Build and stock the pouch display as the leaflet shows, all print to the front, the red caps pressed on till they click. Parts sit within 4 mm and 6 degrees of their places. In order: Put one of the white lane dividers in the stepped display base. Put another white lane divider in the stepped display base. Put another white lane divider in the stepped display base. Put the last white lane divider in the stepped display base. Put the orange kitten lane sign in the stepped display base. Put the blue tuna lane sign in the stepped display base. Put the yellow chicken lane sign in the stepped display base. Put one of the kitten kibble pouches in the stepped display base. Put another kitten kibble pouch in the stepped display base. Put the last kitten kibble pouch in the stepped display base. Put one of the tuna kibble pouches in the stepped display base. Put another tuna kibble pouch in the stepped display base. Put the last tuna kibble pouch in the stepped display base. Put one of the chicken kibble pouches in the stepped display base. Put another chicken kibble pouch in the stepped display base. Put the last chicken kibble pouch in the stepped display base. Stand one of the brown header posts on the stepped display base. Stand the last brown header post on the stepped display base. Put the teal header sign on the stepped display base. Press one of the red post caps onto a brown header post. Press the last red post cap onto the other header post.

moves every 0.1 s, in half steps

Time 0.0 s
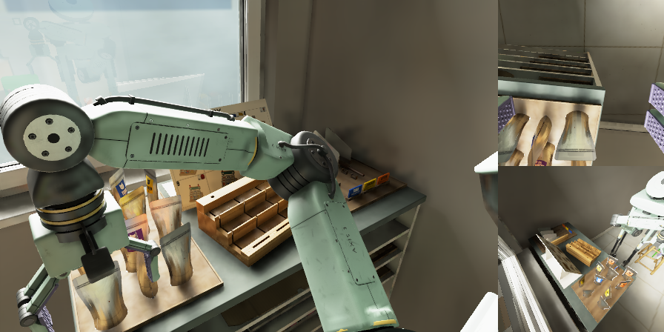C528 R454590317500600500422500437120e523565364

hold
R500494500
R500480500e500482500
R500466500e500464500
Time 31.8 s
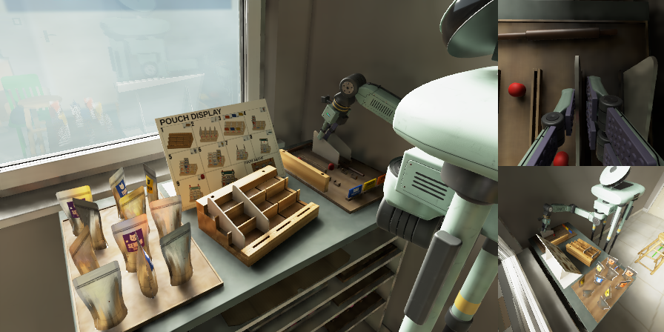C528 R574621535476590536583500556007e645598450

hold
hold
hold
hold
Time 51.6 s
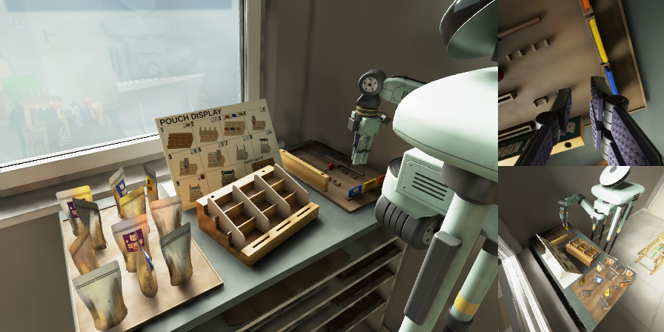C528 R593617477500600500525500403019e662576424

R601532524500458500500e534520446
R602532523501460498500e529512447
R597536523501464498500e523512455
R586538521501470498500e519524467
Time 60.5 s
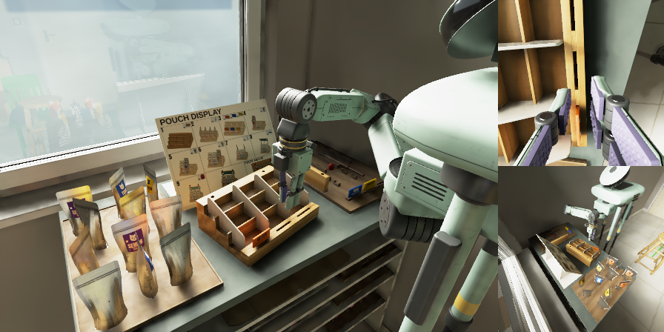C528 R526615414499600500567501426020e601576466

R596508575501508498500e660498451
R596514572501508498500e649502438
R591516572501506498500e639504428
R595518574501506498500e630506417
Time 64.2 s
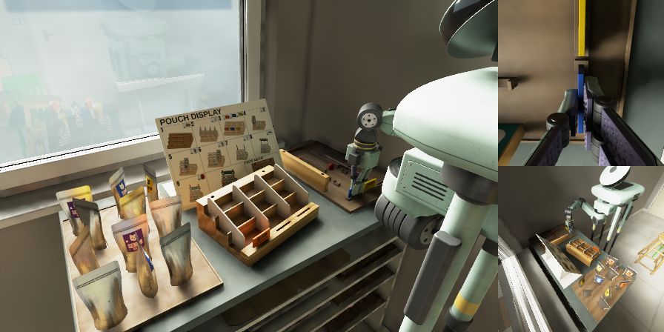C528 R588638463500600500556500417004e667589420

R500486500
R500474500
R495462496
R476448482500498500500e487466511
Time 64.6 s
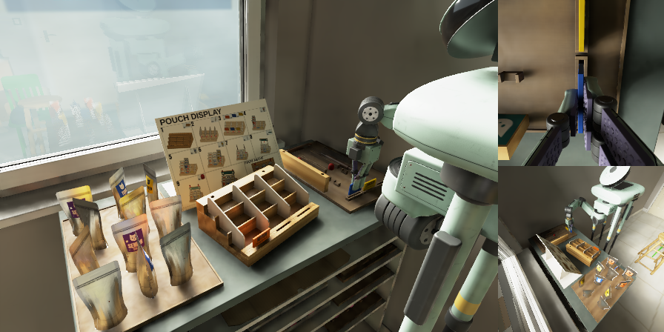C528 R588632462500600500556500417004e667587420

R452442465500496500500e476452522
R427454447500492500500e470452535
R413470436500492500500e457454548
R405484431497492500500e448454558
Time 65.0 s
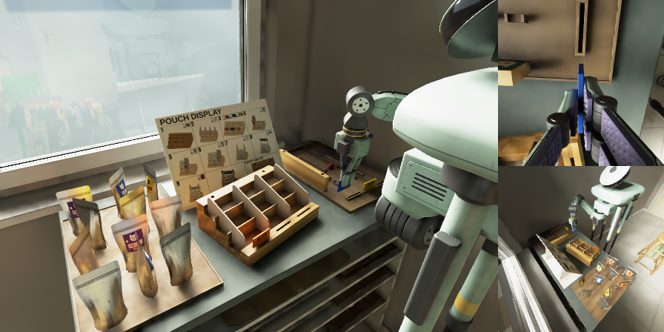C528 R573623451501600501559501420004e660577427

R401490428497490500500e438454564
R403496429499490502500e430454563
R401498428499492502500e416470575
R401500428499492502500e401490589
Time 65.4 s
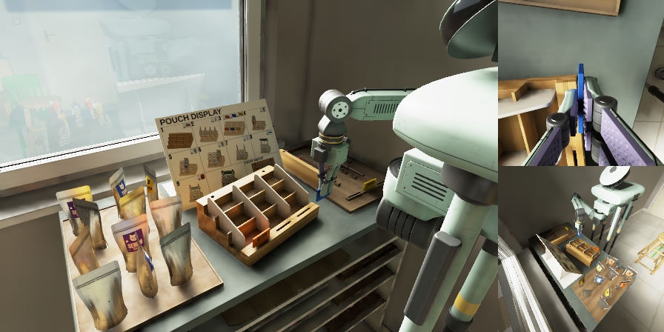C528 R553622436501600501564500423004e645567440

R403502429499490502500e386508595
R403506429499490502500e372512590
R403508429499492502500e360508576
R409512434499494502500e364512561
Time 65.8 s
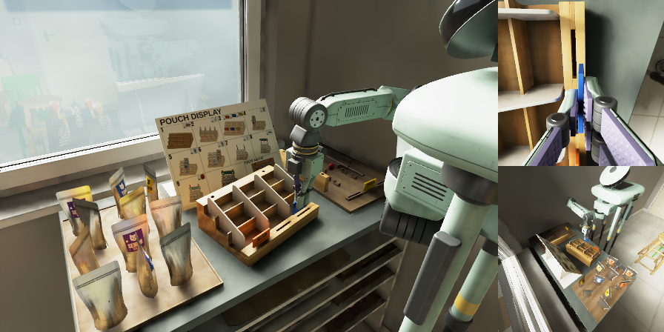C528 R534623422501600501569500428004e619568458

R421516442499494502500e377516547
R448524462e420516528
R476526482
R494518495
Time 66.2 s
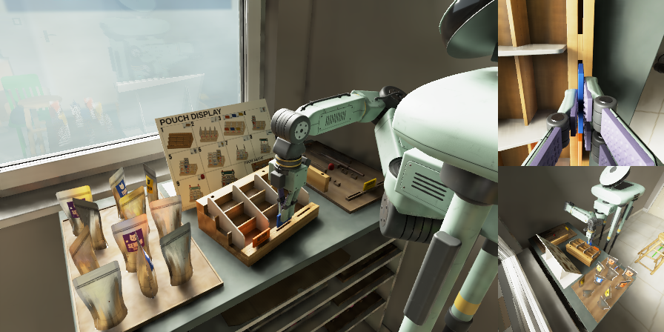C528 R525628415501600501571500429004e601570464

hold
hold
hold
R499506502
R499512502499500502500
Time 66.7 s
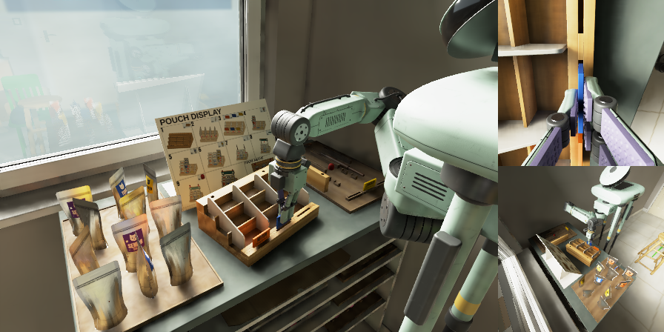C528 R525629415500600500571500429004e601571464

R499516502
R502518501
R500518500
R500522500
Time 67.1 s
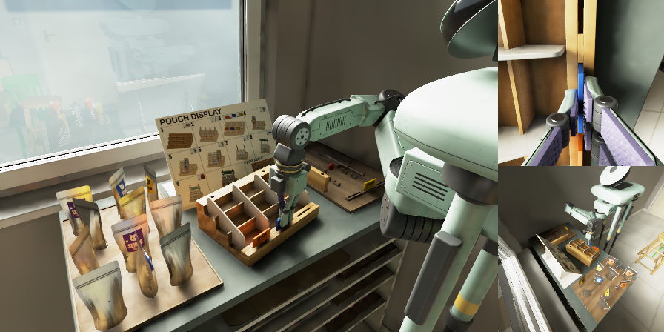C528 R525632416500600500570500429004e601573465

hold
hold
hold
R500502500500500500514
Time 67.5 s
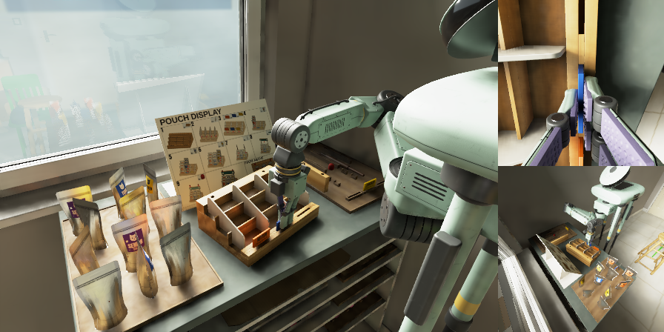C528 R525633416500600500571500429004e601573465

hold
hold
hold
hold
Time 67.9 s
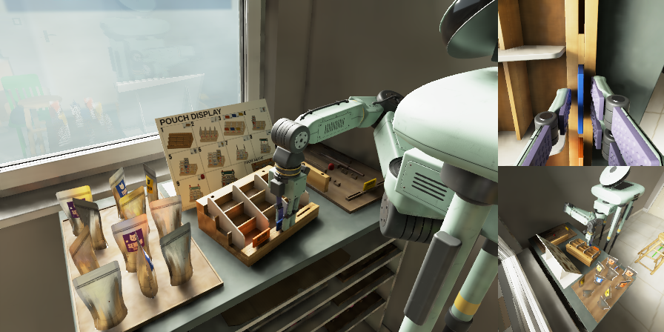C528 R525633416500600500571500429020e601573465

hold
R500490500
R500472500
R506450505
R521428515500502500500e536478484
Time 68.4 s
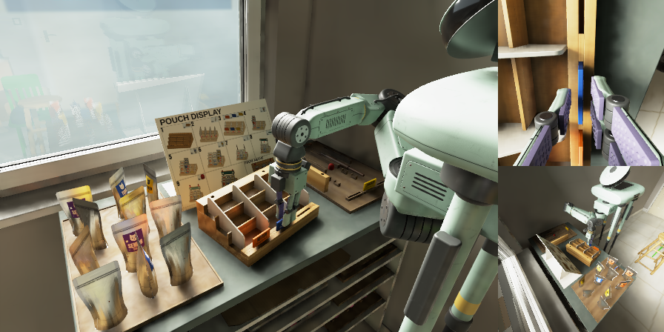C528 R525628416500600500571500429020e602572464

R542424531500504500500
R566440548500506500500
R582464560498506499500
R595482567498508499500e623530456
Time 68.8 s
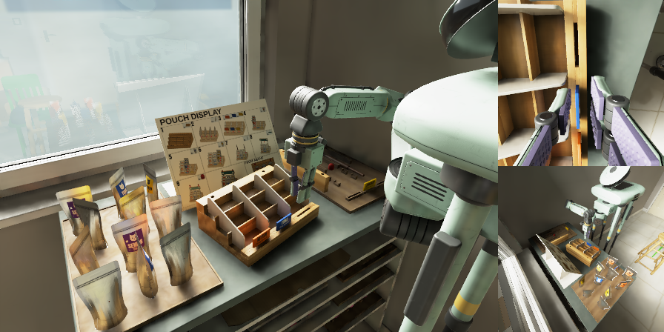C528 R535616423499600500568501427020e618574460

R597496568500508497500e629510435
R595504567501506498500e624496417
R595510567501506498500e616498409
R595514567501506498500e600506410
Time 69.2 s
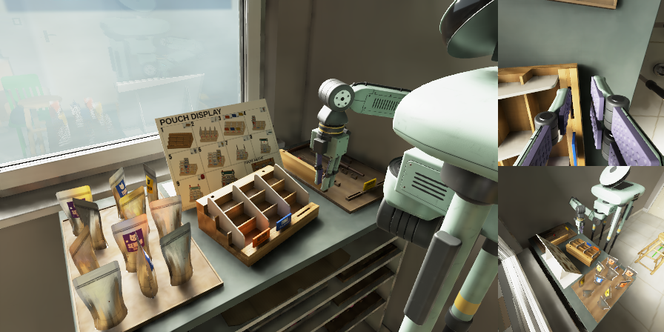C528 R556616438499600500564500424020e644576445

R592518567501508498500e584508412
R592518567501508498500e571508416
R593520566501506498500e558500416
R593522566501506498500e547498423
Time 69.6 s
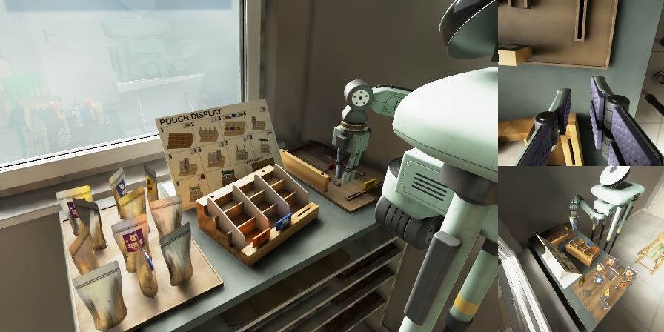C528 R575619452499600499561500421020e660578428

R592524567501508498500e540514438
R591524566501508498500e530508445
R591526566501506498500e523498448
R588528562501506498500e518502459
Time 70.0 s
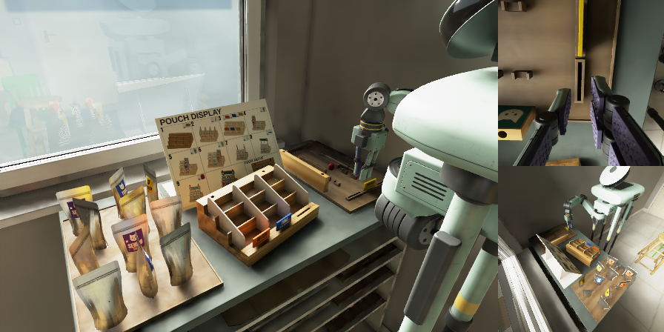C528 R593624466499600499557500418020e667579416

R571526552e514516478
R545524533
R521518518
R510510507
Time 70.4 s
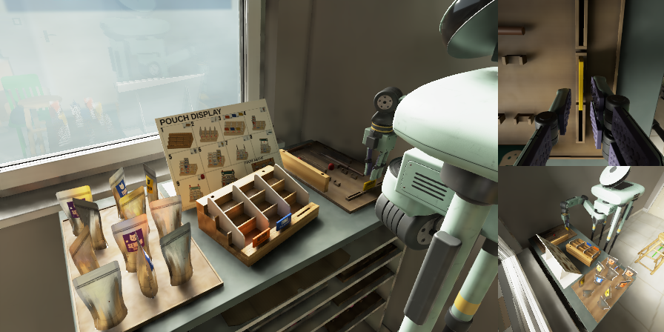C528 R603629473499600499556500417020e669582413

hold
hold
hold
R497510500
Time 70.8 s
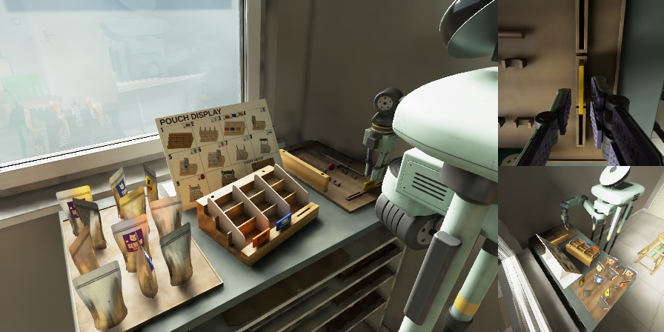C528 R604629473500600500555500417020e669582413

R497522500501500498500
R498532499
R501538498
R501532498e505514496
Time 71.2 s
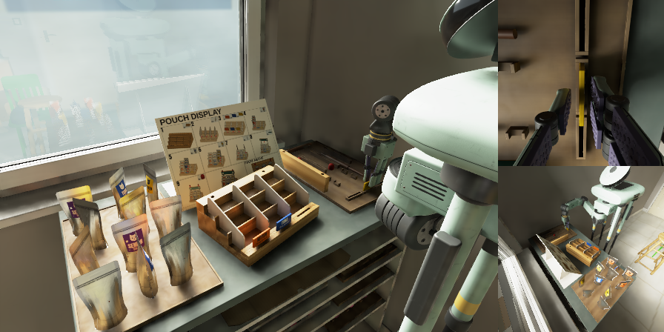C528 R604636473500600500556500417020e670585413

R500522500e501504498
hold
R500504500
hold
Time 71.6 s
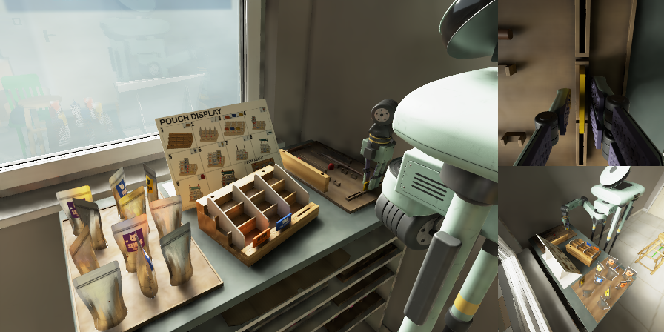C528 R604638473500600500555500417020e670586413

R500500500502500501480
hold
R500500500500500500500
hold
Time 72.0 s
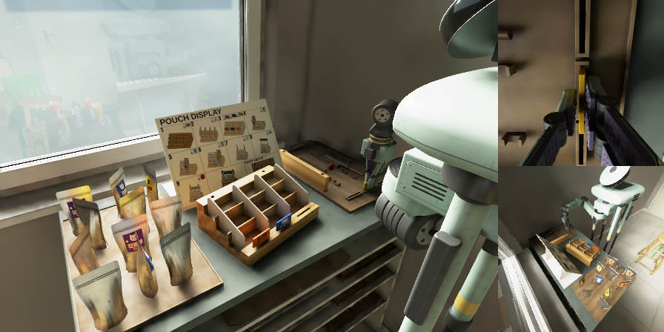C528 R604638473500600501555500417005e670586412

hold
hold
hold
hold
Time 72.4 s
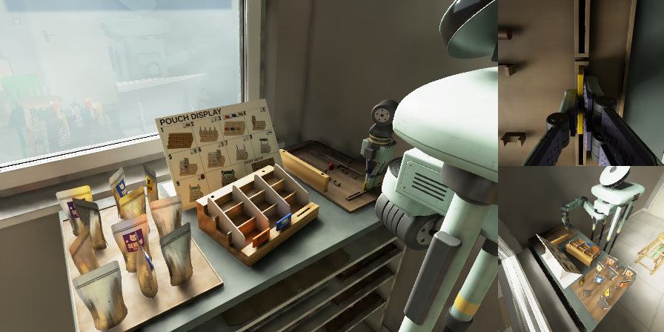C528 R604638473500600500555500417004e670586413

hold
hold
R500494500
R500486500
R500472500
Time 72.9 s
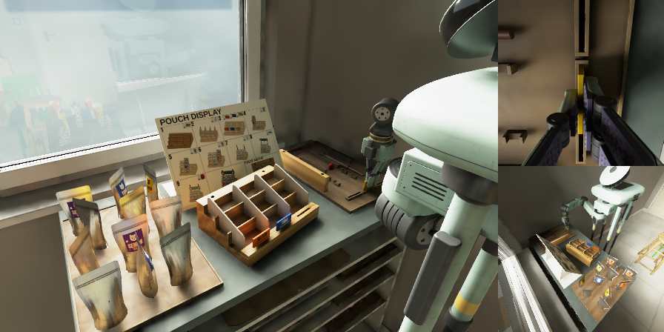C528 R604636473500600500555500417004e670586413

R494464498
R470462480500498500500e492476507
R439466461500496500500e485468517
R419474448500492500500e480468527
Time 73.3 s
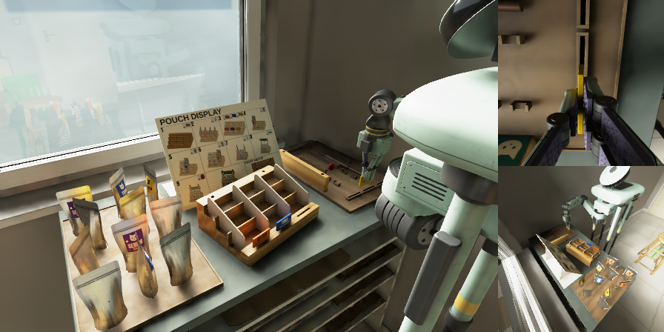C528 R596629468500600501557501418004e668581414

R409480441500492500500e476470537
R408486440499492502500e468470544
R406488439499490502500e461468551
R406490439499490502500e456466554
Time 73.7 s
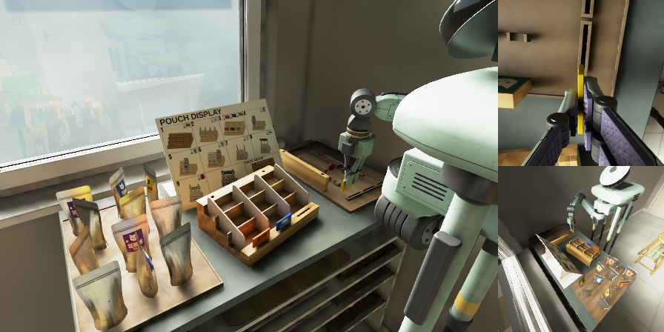C528 R577626456501600501562500422004e662574422

R404490438499490502500e448462558
R406492439499492502500e440482572
R405494441499492502500e430496585
R403496439499490502500e420492586
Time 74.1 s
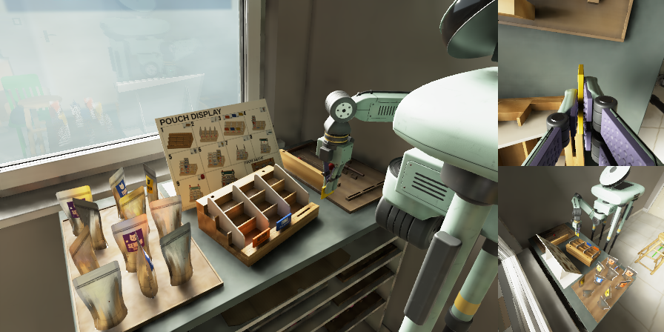C528 R559624443501600501567500425004e650569437

R408498440497490500500e410498586
R415504443499492502500e409500574
R429510455499496502500e418506562
R454518471499498502500e443518545
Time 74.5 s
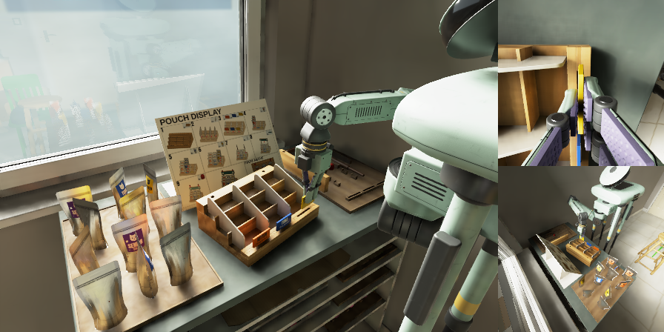C528 R543625433501600501570500429004e632568451

R478522486e468530531
R495516496e492524514
hold
hold
hold
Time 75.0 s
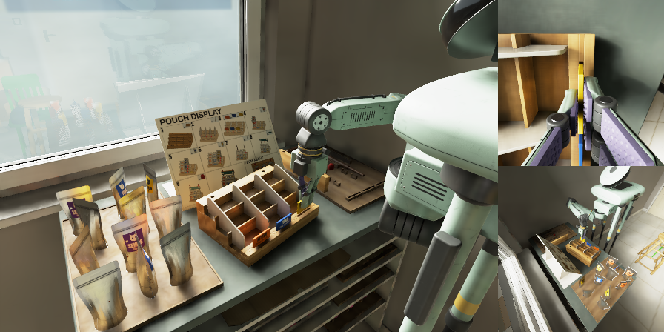C528 R541628432500600500570500429004e628572456

R502506501
R503512500502498501500
R501518498
R500518500
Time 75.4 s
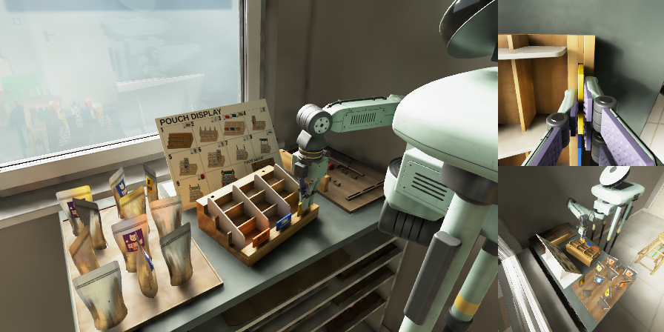C528 R541630432500600501571501430004e628573456

R499518502
R500516500
R500510500
hold
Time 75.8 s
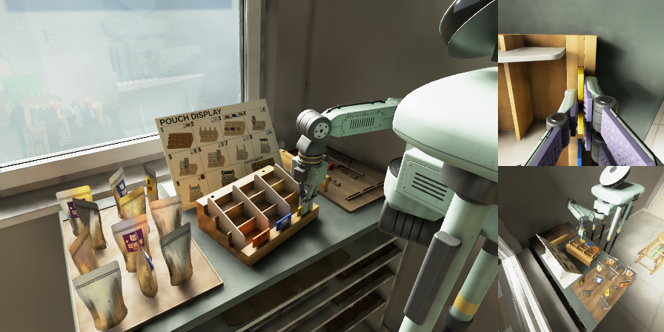C528 R541633432500600501571501430004e628575456

hold
R500500500500500500514
hold
hold
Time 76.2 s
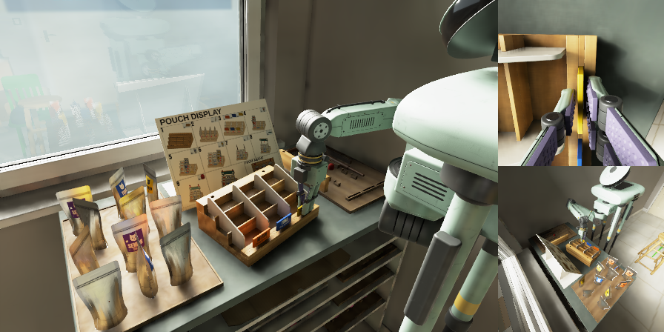C528 R541633432500600501571501430015e628575456

hold
hold
hold
R500490500
R500474500
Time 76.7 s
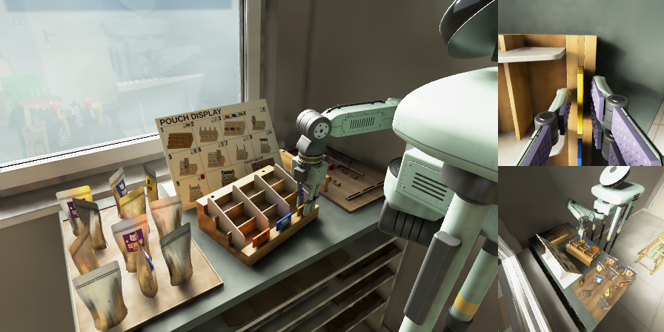C528 R541633432500600501571501430020e628575456

R500450500e500476490
R500428500e499468487
R500426500e497470488
R500442500e496478492
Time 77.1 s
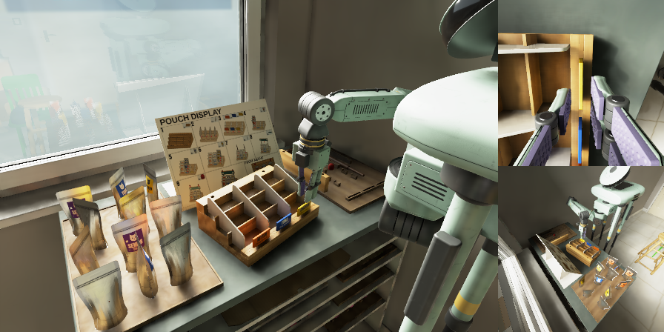C528 R541620432500600501571501430020e628569454

R500468500
R500486500
hold
hold
hold
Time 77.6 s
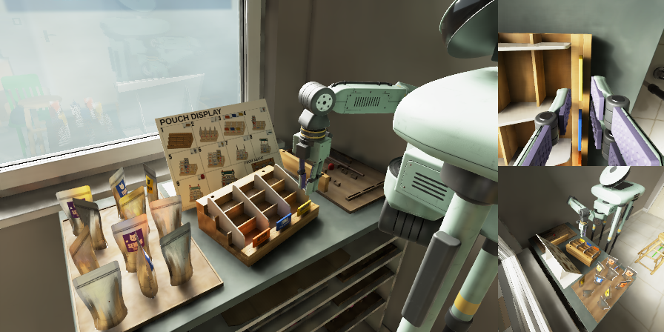C528 R541616432500600501571501430020e628568454

B500501500
B500506500
B500512500
B500519500
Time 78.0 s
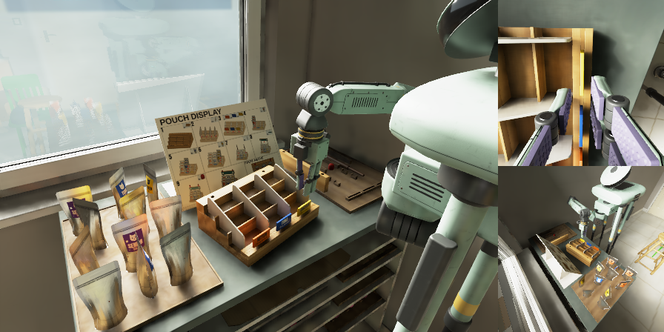C528 R539616430500600501571501430020e626568452

B500526500
B499532500
B499536500
B499539500
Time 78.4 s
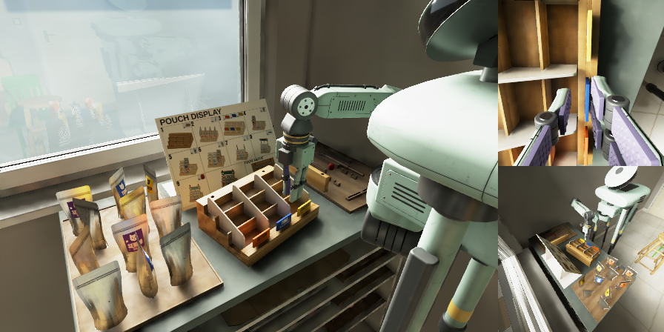C528 R528616422500600501571501430020e616568446

B499542499
B499543499
B500543500
B500542500
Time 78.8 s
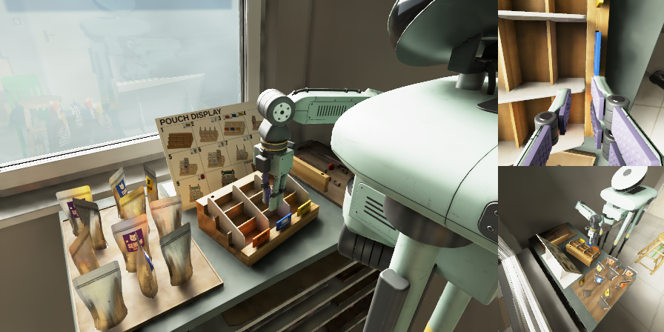C528 R515616414500600501571501430020e602568436

B499541500
B499538499
B499534500
B500529500
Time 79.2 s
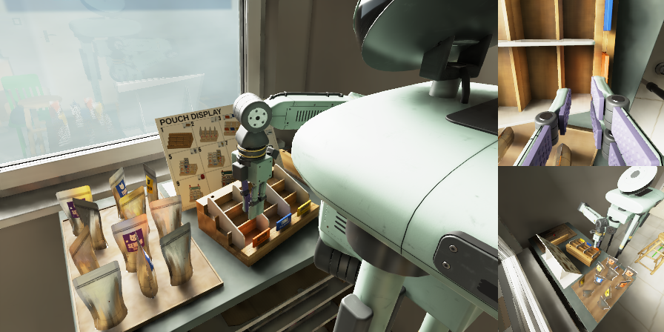C528 R501616404500600501571501429020e589568427

B500523500
B500517500
B499509500
hold
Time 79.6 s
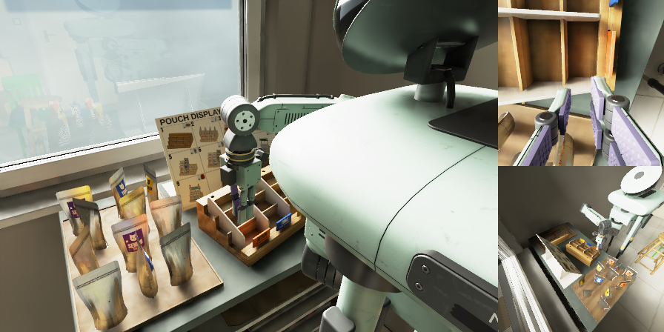C528 R496616401500600501571501429020e583568423

hold
hold
hold
hold
R495490496500500500511
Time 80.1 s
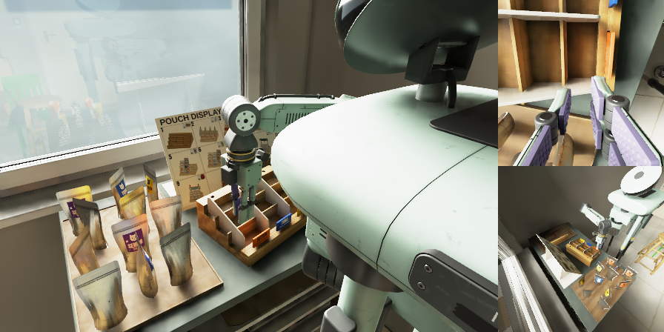C528 R497616401500600501571501429020e583568423

R485480489
R463470476500498500500
R443464463500496500500e424474523
R428462453500496500500e396482533
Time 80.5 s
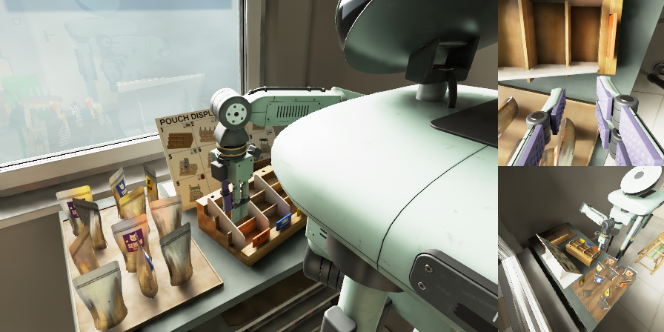C528 R490610396500600501572501430031e574563425

R420464447497496500500e380498539
R417468444497496500500e377492527
R416472446499496502500e374498520
R422478448500496500500e385492505
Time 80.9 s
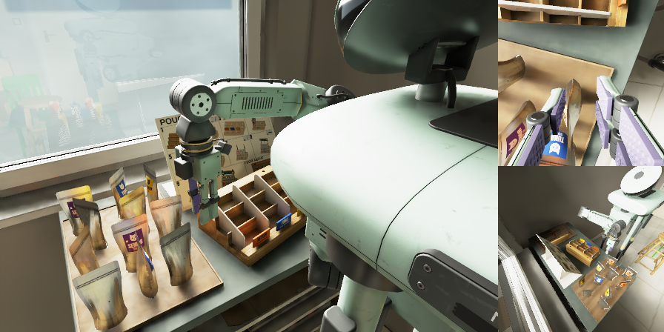C528 R473603385500600500574500432031e549562430

R428484453
R449496465499498502500
R468506479e457506501
R486508492e478514506
